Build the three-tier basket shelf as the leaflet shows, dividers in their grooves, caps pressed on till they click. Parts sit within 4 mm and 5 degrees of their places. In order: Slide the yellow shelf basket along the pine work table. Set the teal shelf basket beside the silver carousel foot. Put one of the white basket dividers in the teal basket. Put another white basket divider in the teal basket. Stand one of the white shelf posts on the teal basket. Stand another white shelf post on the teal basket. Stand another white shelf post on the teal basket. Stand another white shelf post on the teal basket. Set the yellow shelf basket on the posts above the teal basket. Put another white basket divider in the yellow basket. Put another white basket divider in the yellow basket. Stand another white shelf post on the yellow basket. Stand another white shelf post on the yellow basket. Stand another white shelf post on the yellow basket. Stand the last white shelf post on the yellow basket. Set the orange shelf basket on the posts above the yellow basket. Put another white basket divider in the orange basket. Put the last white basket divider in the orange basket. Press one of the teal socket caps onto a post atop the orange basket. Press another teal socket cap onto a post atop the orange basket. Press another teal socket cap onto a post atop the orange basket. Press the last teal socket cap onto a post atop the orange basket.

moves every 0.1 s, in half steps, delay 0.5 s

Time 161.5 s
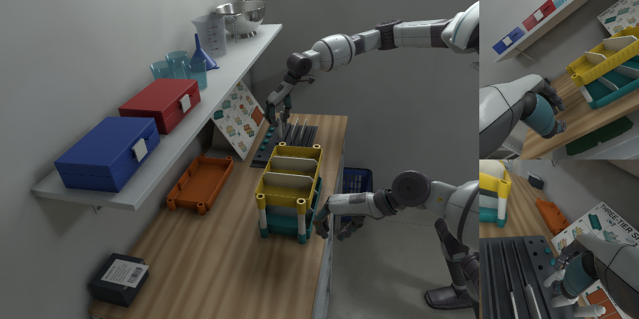C534 R519692608500600500407500462022t522537653i534579655m509580654e648628660 L540681426473596508592528473020t521462653i533422654m509421655e660625332

Rt502519494i498492497m500493497
R500498500t503527491i498488496m499489495
R500490500t502524491
R500480500t502524492i497488496m499487495
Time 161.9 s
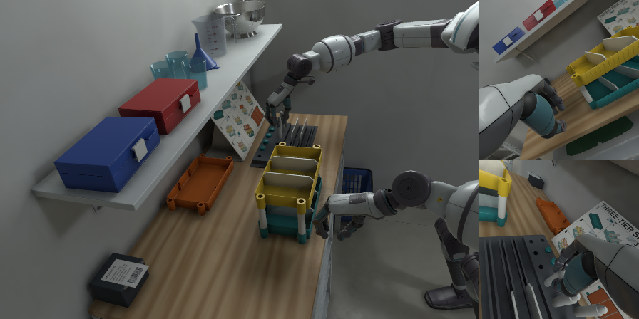C534 R519692608500600500407500462014t522539654i534572655m509575655e648627661 L540681426473596508592528473020t521462653i533422654m509421655e660625332

R500472500
R500470500m500487494
R500472500
R498476499
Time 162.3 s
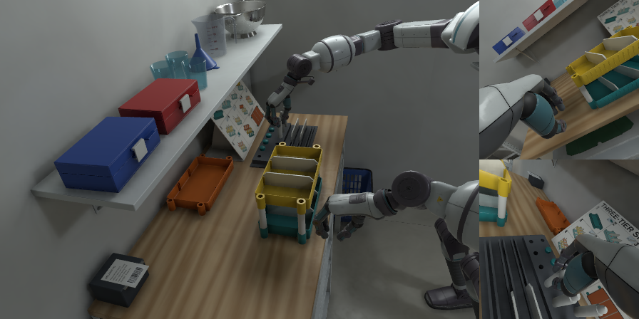C534 R519692608500600500407500462010t522543653i534571654m509575654e648627661 L540681426473596508592528473020t521462653i533422654m509421655e660625332

R500486500
R500494500
hold
hold
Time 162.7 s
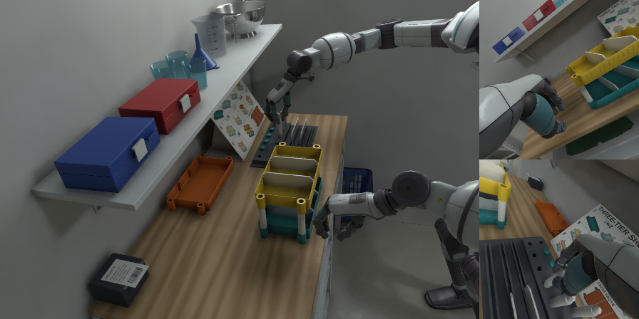C534 R519686608500600500407500462009t522543653i534571655m509575655e648626661 L540681426473596508592528473020t521462653i533422654m509421655e660625332

R498490499
R498480493
R494474475
R491476452e474502489
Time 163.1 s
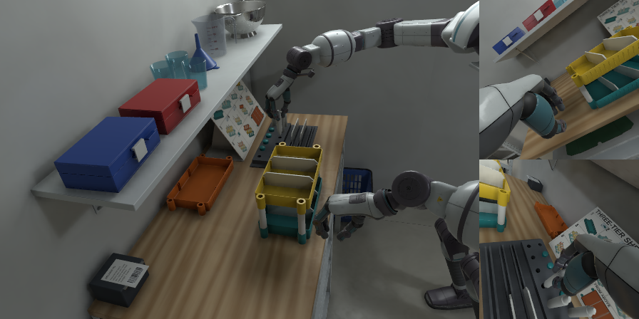C534 R519684608500600500407500462009t522543653i534570655m509575654e648625661 L540681426473596508592528473020t521462653i533422654m509421655e660625332

R482474424e458510481
R478470404
R474470390502500501500
R473464387501500503500
R474464385
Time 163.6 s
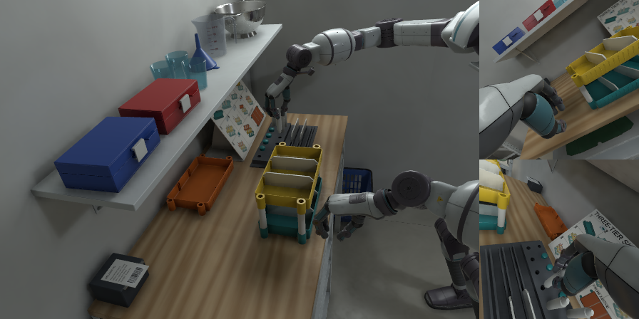C534 R518680605500600500407500462009t522543653i534570655m509575654e646625660 L540681426473596508592528473020t521462653i533422654m509421655e660625332

R476464386501500503500e428516450
R476464384501500503500e425512447
R474464383e425510442
R474468383499500502500e423512435
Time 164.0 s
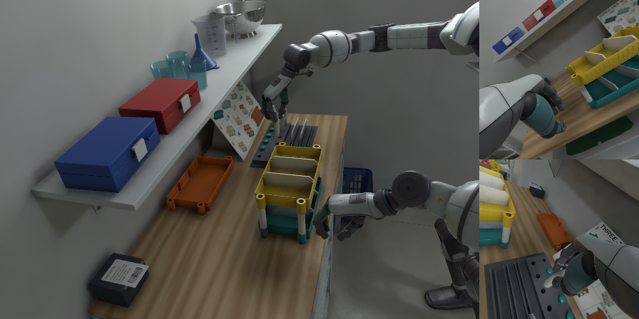C534 R514674586500600500407500462009t522543653i534570655m509575654e634630654 L540681426473596508592528473020t521462653i533422654m509421655e660625332

R472462385
R476466386501500503500
R476464386501500503500
R476464386e430496421
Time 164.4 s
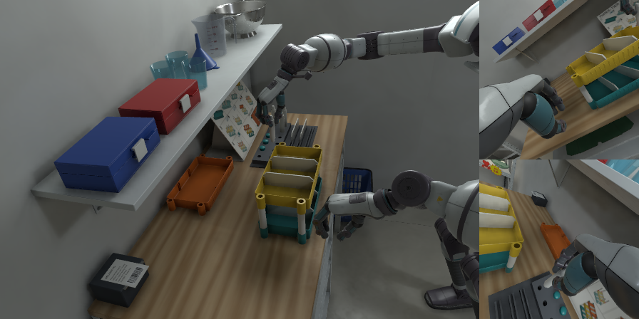C534 R508667563498600501407499463009t522543653i534570655m509575654e619633643 L540681426473596508592528473020t521462653i533422654m509421655e660626332

R474464385501500503500e430490419
R476464384e434488416
R476468384t501523492e438488411
R479466383499500504500e443486408
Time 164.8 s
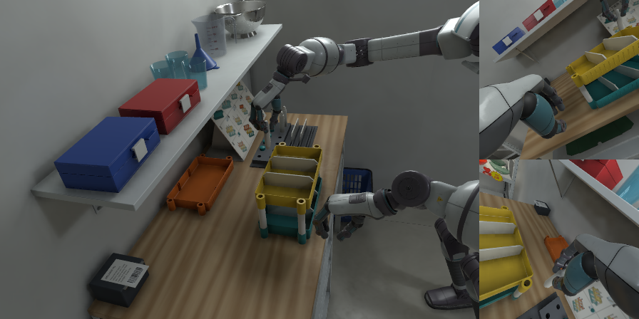C534 R503660540498600501407498463009t522543653i534570655m509575654e603634629 L540681426473596507592528473020t521462653i533422654m509421655e660625332

R481470383e448484406
R486478381e452486405
R486478381
R493486379500500500500
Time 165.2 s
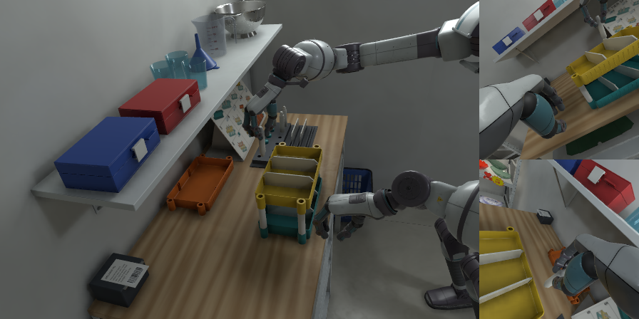C534 R498653517497600501407498463009t522543653i534570655m509575654e590632611 L540681426473596508592528473020t521462653i533422654m509421655e660625332

R497486380
R502494391499500497500e474486411
R502500408
R502510439
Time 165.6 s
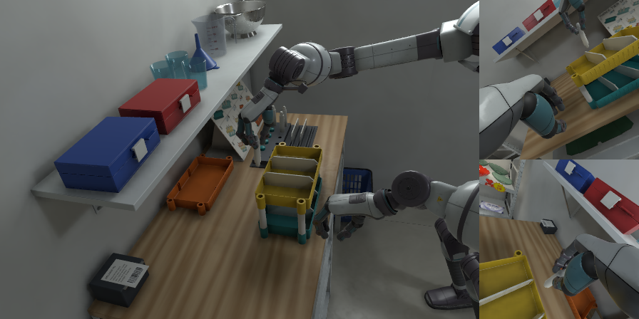C534 R494648494496600501407497463009t522543653i534570655m509575654e579629592 L540681426473596507592528473020t521462653i533422654m509421655e660625332

R503520467
R499516489
R499506497
hold
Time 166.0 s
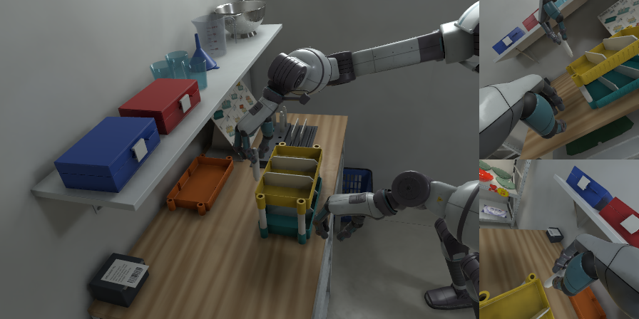C534 R493646471498600501407499463009t522543653i534570655m509575654e573626574 L540681426473596508592528473020t521462653i533422654m509421655e660625332

hold
R504506499
R507510498499500497500
R505510498
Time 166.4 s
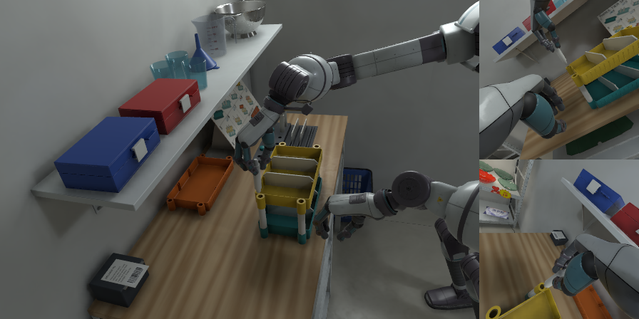C534 R493649464498600501407498463009t522543653i534570655m509575654e573628570 L540681426473596508592528473020t521462653i533422654m509421655e660625332

hold
R500500500
hold
hold
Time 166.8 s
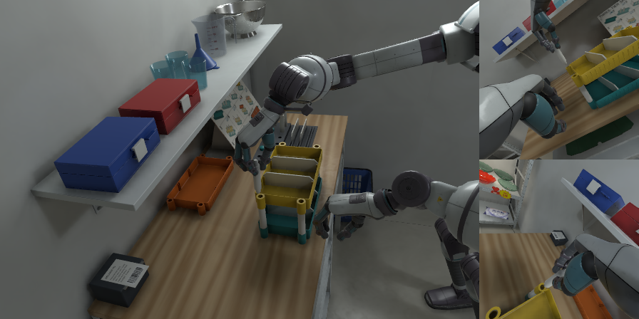C534 R494649464498600500407498463009t522543653i534570655m509575654e573629570 L540681426473596508592528473020t521462653i533422654m509421655e660625332

R500502500
R500506500
R500512500
R500518500
R500520500
R502522501
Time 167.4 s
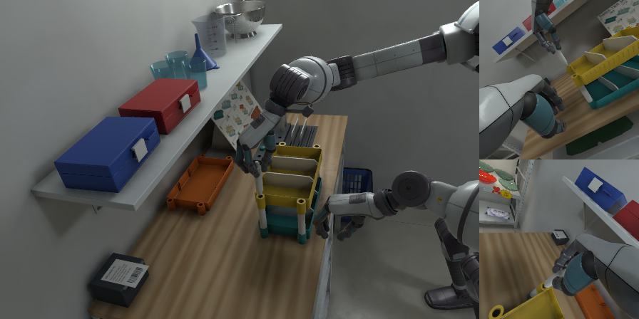C534 R494650464499600500407499463009t522543653i534570655m509575654e573629570 L540681426473596508592528473020t521462653i533422654m509421655e660625332

R502520501
R500520500
R500512500
hold
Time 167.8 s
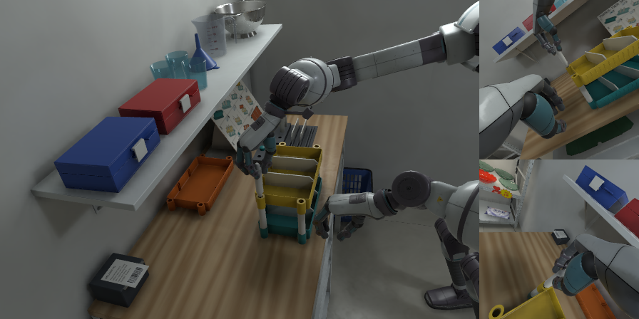C534 R494653464499600500407499463009t522543653i534570655m509575654e574631570 L540681426473596508592528473020t521462653i533422654m509421655e660625332

hold
hold
R498504499t501517494i499492497m499489495
R500502500t500506498i500497499m500496498
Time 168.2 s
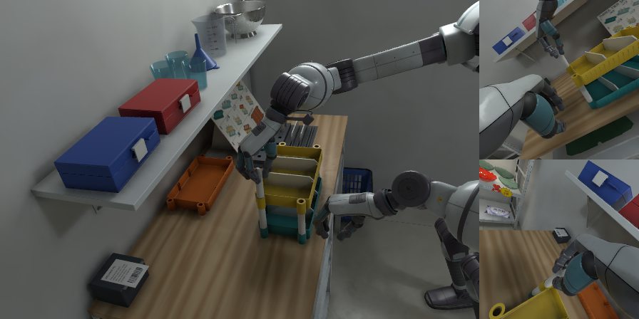C534 R494656464499600500407499463009t522543653i534570655m509575654e574633571 L540681426473596508592528473020t521462653i533422654m509421655e660625332

R500502500t500499500i500501500m500501500
hold
Ri499501500m500501500
R500498500t500499500i499501500
R500486500t500497500i500503500m500502500
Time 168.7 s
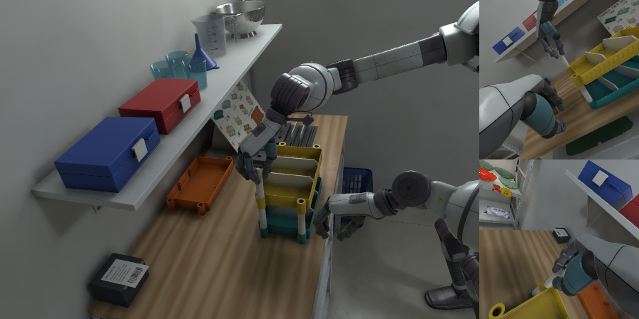C534 R494656464499600500407499463010t521542653i534570655m508575654e574633571 L540681426473596508592528473020t521462653i533422654m509421655e660625332

R500474500t500493500i500510500m500507500e494480500
R500456500t500490500i500514500m500511500
R499446502t500493500i500510500m500507500
R501444511t500497500i500504500m500501500
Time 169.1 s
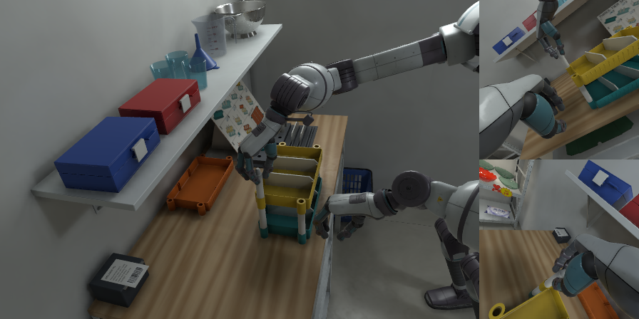C534 R494656464499600500407499463014t521540653i534572655m509578655e574633571 L540681426473596508592528473020t521462653i533422654m509421655e660625332

R501452528
R505474554i500499500
R506492580e516502571
R512510601e526512591
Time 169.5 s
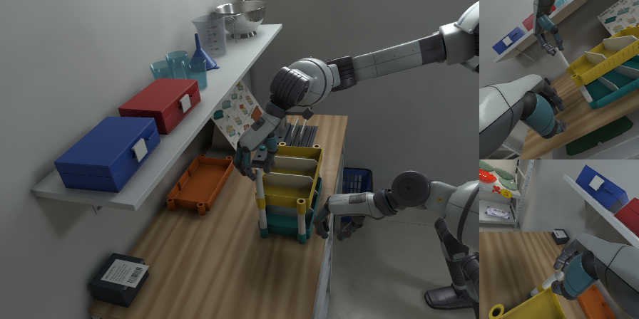C534 R494649464499600500407499463034t521531653i534585655m509587655e573628571 L540681426473596508592528473020t521462653i533422654m509421655e660625332

R517520611e534518598
R521526613e540524600
R521528613e545522598
R521528611e548520595
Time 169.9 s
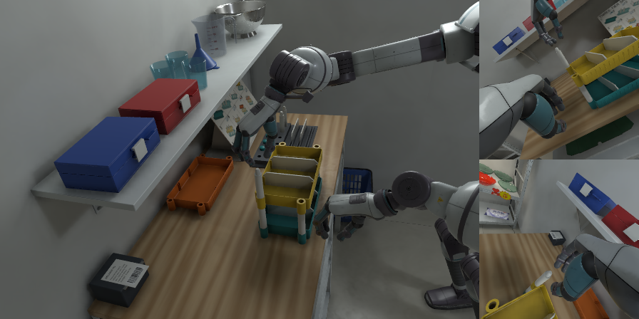C534 R495643473498600500407499463033t521531653i534585655m509585655e574626578 L540681426473596508592528473020t521462653i533422654m509421655e660625332

R519524612499500497500e552514594
R521528613e556512591
R520528615e559510588
R521526613501500498500e562508585
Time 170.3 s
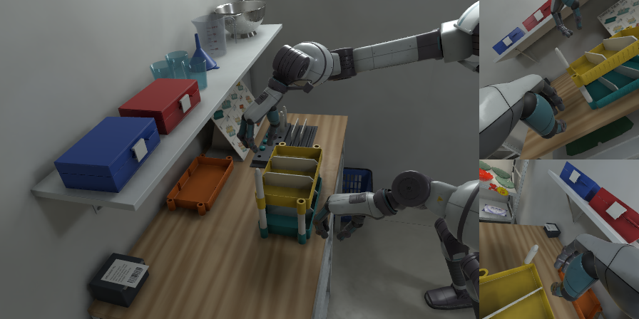C534 R499647496498600500407498463033t521531653i534585655m509585655e582630598 L540681426473596508592528473020t521462653i533422654m509421655e660625332

R522528613e564504583
R521526613
R521528613
R521528613501500498500
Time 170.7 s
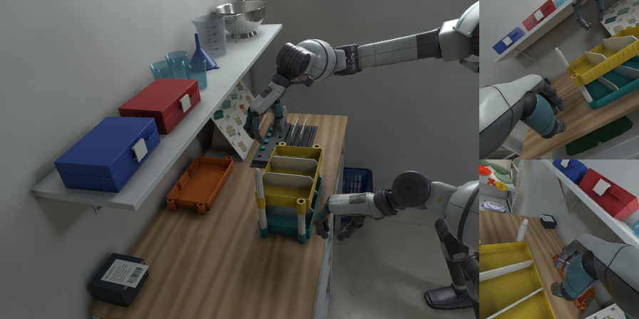C534 R503652518498600499407498463033t521531653i534585655m509585655e594633617 L540681426473596508592528473020t521462653i533422654m509421655e660625332

R521528613
R521526613e573484565
R521526613e573480563
R521526613e574482557
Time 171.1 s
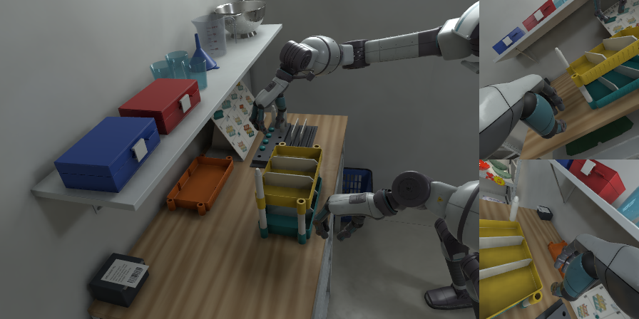C534 R508658541499600500407499463033t521531653i534585655m509585655e607634633 L540681426473596508592528473020t521462653i533422654m509421655e660625332

R521528613e573482552
R521526613e572476548
R521528613501500498500e568476542
R521526613e569472540
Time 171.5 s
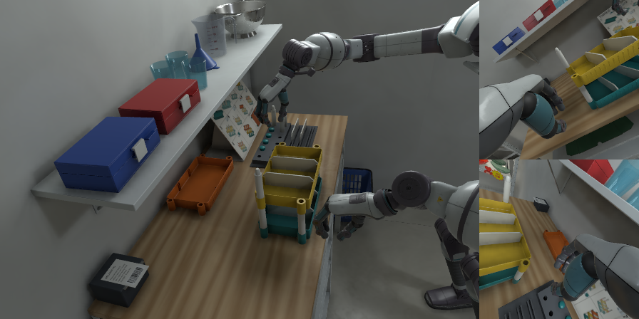C534 R512663563499600500407499463033t521531653i534585655m509585655e622631646 L540681426473596508592528473020t521462653i533422654m509421655e660625332

R521528613
R520526615
R521524611
R519522599499500497500
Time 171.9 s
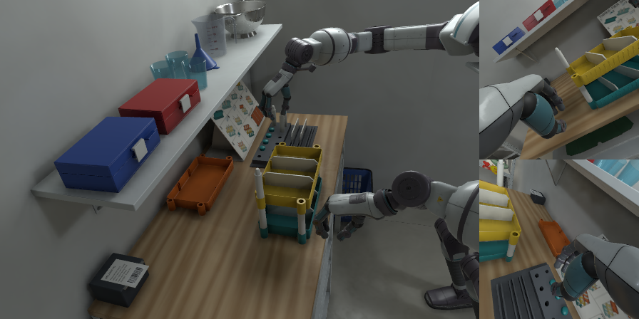C534 R516668586499600500407499463033t521531653i534585655m509585655e637627656 L540681426473596508592528473020t521462653i533422654m509421655e660625332

R516520584
R509522554
R505524529
R501518509
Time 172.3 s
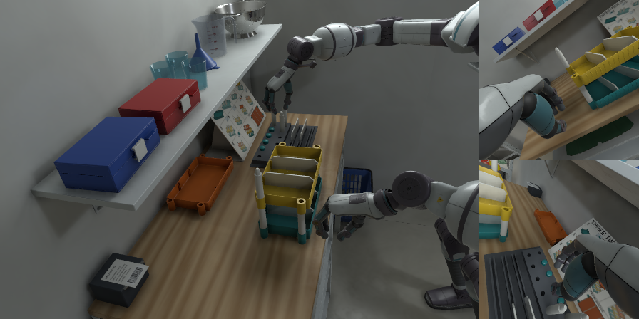C534 R521673608499600500407500463033t521531653i534585655m509585655e650622662 L540681426473596508592528473020t521462653i533422654m509421655e660625332

hold
hold
hold
R500512500
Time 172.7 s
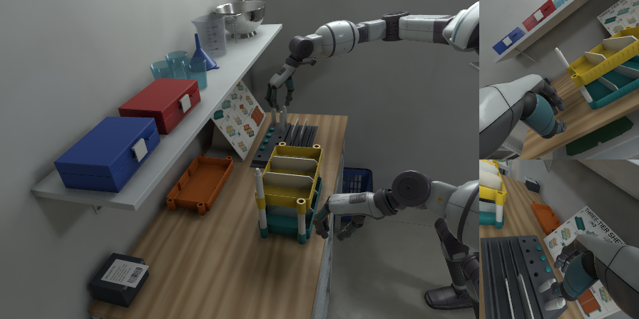C534 R523678621500600499407500462033t521531653i534585655m509585655e655620664 L540681426473596508592528473020t521462653i533422654m509421655e660625332

R498526499
R498538499
R498540499
R500538500
R500536500t500501500i500498500m500498500
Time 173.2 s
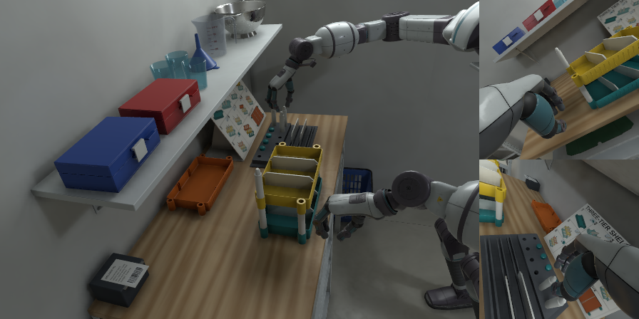C534 R523679621500600500407500463033t521531653i534585655m509585655e655620664 L540681426473596508592528473020t521462653i533422654m509421655e660625332

R502532501t500504500i500495500m500495500
R501528498t500504500i500495500
Rt500504500i500494500m501495500
R500506500t500504500i500494500m501495500
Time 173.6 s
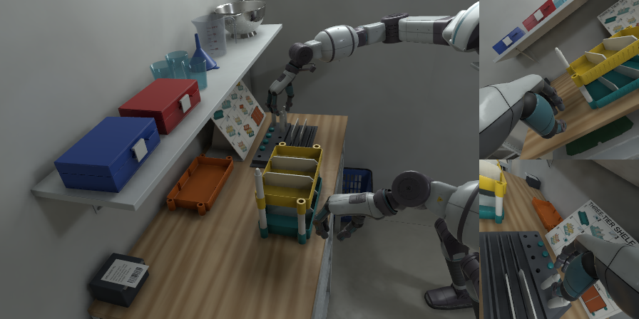C534 R523686621501600499407500463033t521531653i534585655m509585655e655622664 L540681426473596508592528473020t521462653i533422654m509421655e660625332

Ri500494500m500495500
Rt500504500i500494500m500495500
Rt500504500i500494500m500495500
Rt500499500i500494500m500494500
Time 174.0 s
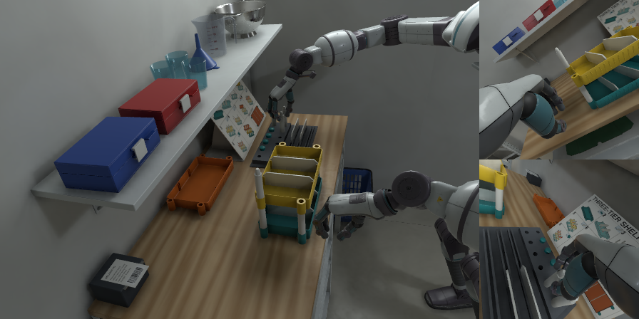C534 R523692621501600500407500463025t521535653i534580655m509581655e654624663 L540681426473596508592528473020t521462653i533422654m509421655e660625332

Rt501508498i499496498m499496498
R500500500t502519494i498493496m499493496
R500492500t503528490i498490495m499491494
R500480500t502525491
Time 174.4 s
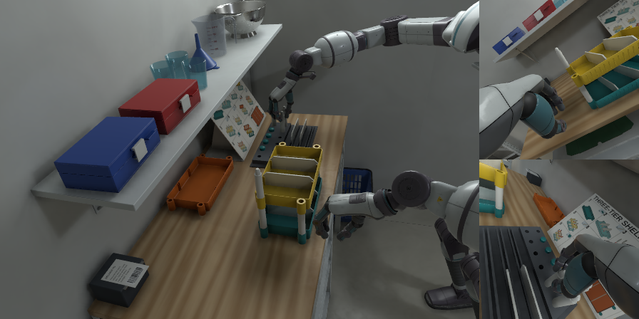C534 R523692621500600500407500463015t521538653i534573655m509575655e655624663 L540681426473596508592528473020t521462653i533422654m509421655e660625332

R500470500t502524492i497488496m499488495
R501468498e503486503
R498470499e501486503
R500476500
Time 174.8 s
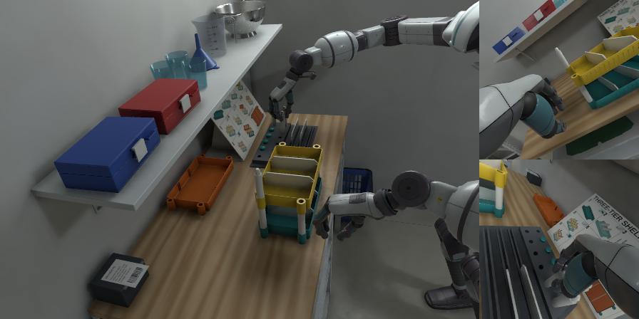C534 R523692621501600500407500463011t522540653i534571654m509573654e655624663 L540681426473596508592528473020t521462653i533422654m509421655e660625332

R500488500
hold
hold
hold
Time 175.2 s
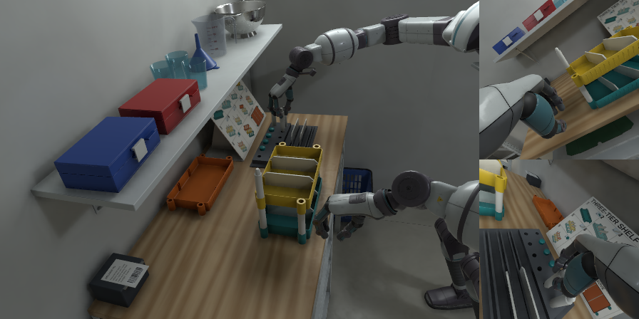C534 R523686621500600500407500463010t522541652i533570654m508574655e655622664 L540681426473596508592528473020t521462653i533422654m509421655e660625332

R500490500
R500478494
R500470477
R501470454502500501500
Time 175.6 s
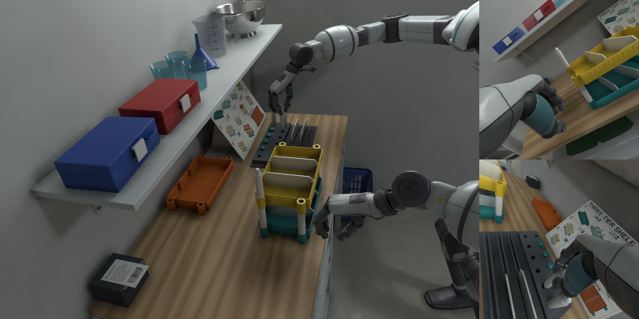C534 R523684621500600500407500463010t522541652i533570654m508573655e655621664 L540681426473596508592528473020t521462653i533422654m509421655e660625332

R502466427
R503460406
R503456393
R502454389t501522492m500487494e457510483
R500450388
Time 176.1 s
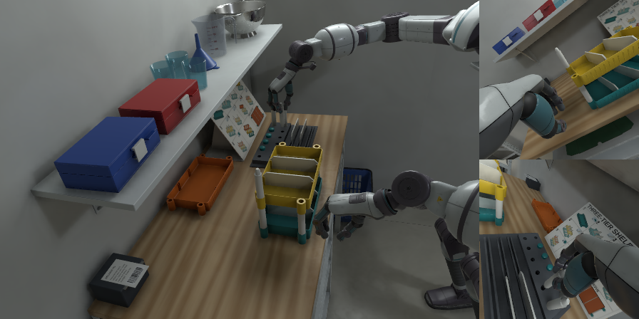C534 R523680618500600500407500463010t522541652i533570654m508573655e654621664 L540681426473596508592528473020t521462653i533422654m509421655e660625332

R502450389
R502452389500500500500
R503452387
R503452387
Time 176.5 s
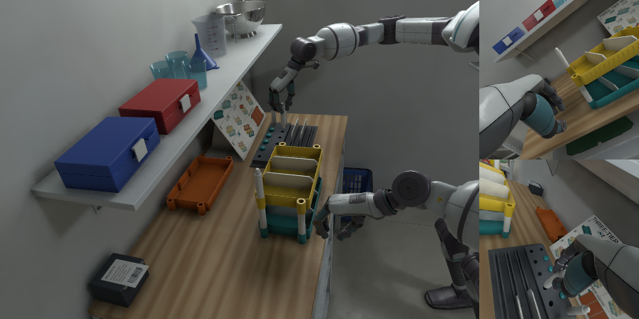C534 R523672599500600500407500463010t522541652i533570654m508573655e647623661 L540681426473596508592528473020t521462653i533422654m509421655e660625332

R503454387e427512454
R503456387e425508449
R501456386502500501500e420506443
R501460386e418508436
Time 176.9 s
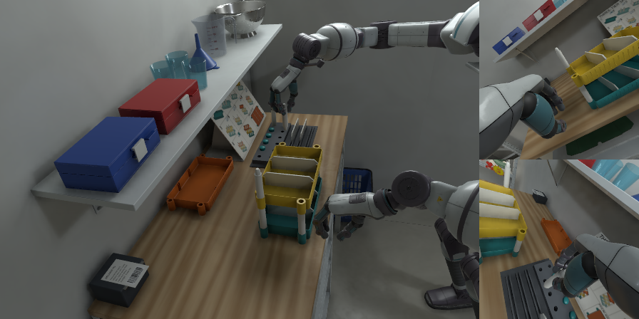C534 R523662577500600501407500463010t521541652i533570654m508574655e635627655 L540681426473596508592528473020t521462653i533422654m509421655e660625332

R502466384e422508433
R502468382499500502500e423506427
R500474382e425504423
R501482380e425504417
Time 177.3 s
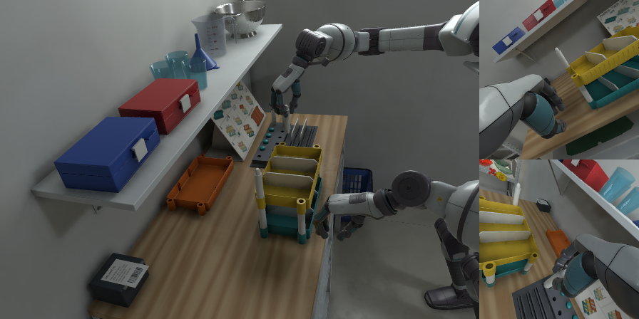C534 R524653555500600501407500463010t521541652i533570654m508574655e620629645 L540681426473596508592528473020t521462653i533422654m509421655e660625332

R501486380e430504415
R502490378499498502500e434504410
R502494378e439504407
R501496380499500502500e443504407
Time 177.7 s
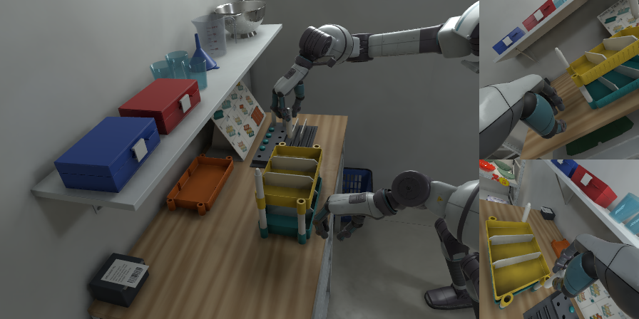C534 R524646531500600501407500463010t521541652i533570654m509574655e604630631 L540681426473596508592528473020t521462653i533422654m509421655e660625332

R501498380e447502402
R499502379497500501500i499493497m499485493e453500402
R499506379e458502399
R501508380e463502398
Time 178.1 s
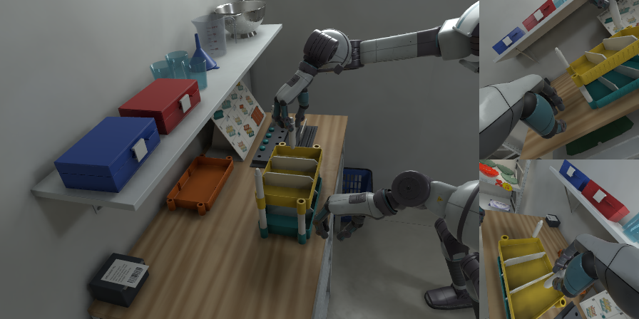C534 R524643507499600501407500462010t521541652i533570654m508574655e590631613 L540681426473596508592528473020t521462653i533422654m509421655e660625332

R503510380499500504500e467500398
R501510392
R501512410
R499518441t500522492
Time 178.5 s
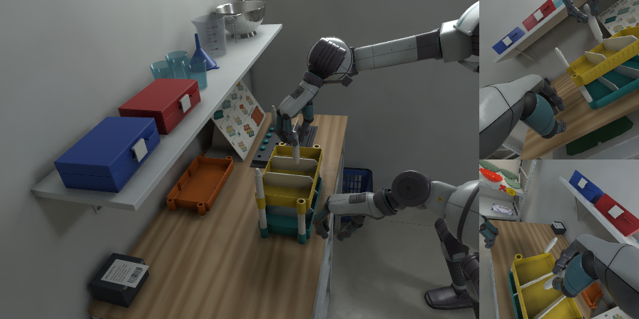C534 R523643483499600500407500463009t522541652i533567654m508574655e580631593 L540681426473596507592528473020t521462653i533422654m509421655e660625332

R500522468
R499518491
hold
hold
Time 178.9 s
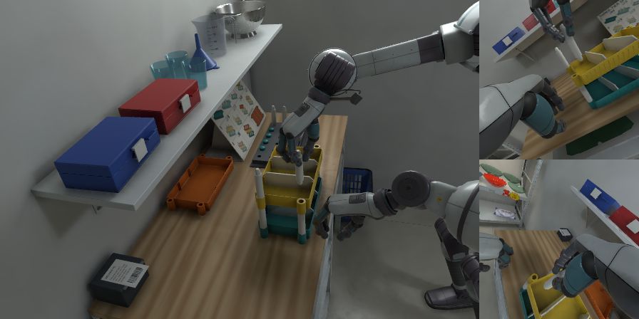C534 R523645460498600500407499463009t522542652i533567653m508574655e575631574 L540681426473596508592528473020t521462653i533422654m509421655e660625332

hold
hold
R500504500499500504500t499522492m500485492
R501510498498500506500
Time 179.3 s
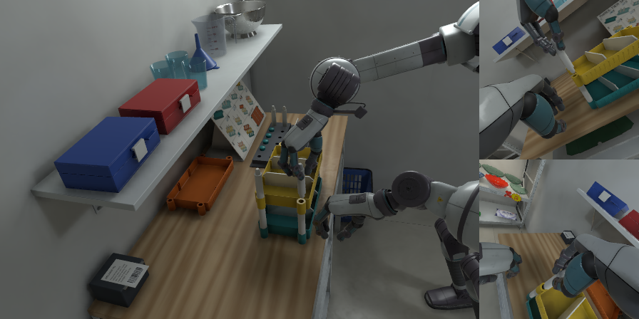C534 R523649454498600500407498463009t522542652i533567653m508574655e574633570 L540681426473596508592528473020t521462653i533422654m509421655e660625332

R501518498
R500520500
R500522500
R500522500
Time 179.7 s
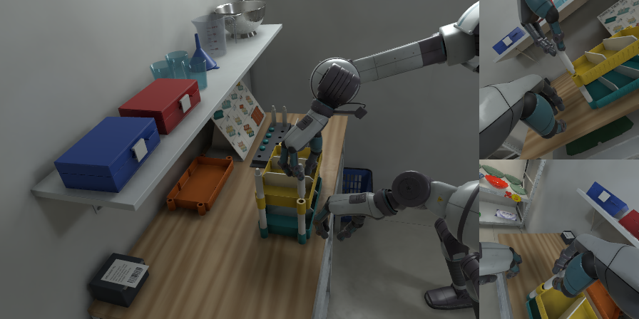C534 R523649454497600500407497463009t522542652i533567653m508574655e575633571 L540681426473596508592528473020t521462653i533422654m509421655e660625332

R500522500e502506505
R500520500
R500512500
hold
